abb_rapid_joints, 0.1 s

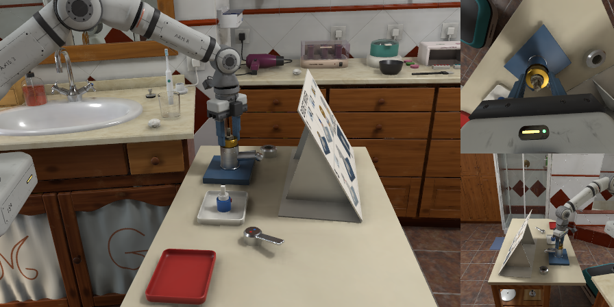R joints -12 51 69 0 60 66, 720 137 107, 0 0 -100, 81 58 0, 46. Torso joints 487. Camera 589 -966 533, 11 91 -39, 99 -14 -4
MoveAbsJ [-11.7,50.6,69.2,-0.1,60.0,66.3], vmax, fine, tool0;
g_MoveTo 46.1;
Set_torso [486.6];

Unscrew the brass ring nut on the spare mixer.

MoveAbsJ [-11.6,50.5,69.3,0.0,60.0,36.1], vmax, fine, tool0;
g_MoveTo 38.8;
